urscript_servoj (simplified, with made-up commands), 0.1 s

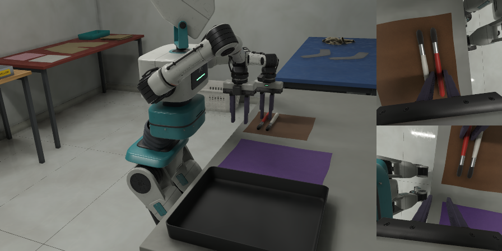R joints 126 3 -109 111 -60 64 9, 302 37 72, 0 0 -100, 100 -7 0, 44. L joints 71 62 -68 122 88 -95 -36, 379 246 17, -1 -8 -100, -100 8 0, 26. Torso joints 302. Base. Camera 638 -1414 661, -34 86 -38, 94 35 -4
right: servoj([2.1916, 0.0539, -1.9090, 1.9380, -1.0433, 1.1210, 0.1570])
right: rq_move(167)
left: servoj([1.2361, 1.0857, -1.1861, 2.1267, 1.5340, -1.6571, -0.6370])
left: rq_move(202)
set_torso([0.302])
set_base([0.000, 0.000, 0.0000])

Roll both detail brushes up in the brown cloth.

right: servoj([2.1752, -0.0047, -1.9151, 1.8799, -1.0405, 1.1140, 0.1553])
left: servoj([1.2588, 1.0893, -1.1702, 2.1284, 1.5634, -1.6806, -0.6341])
set_torso([0.304])
set_base([0.000, 0.000, 0.0002])
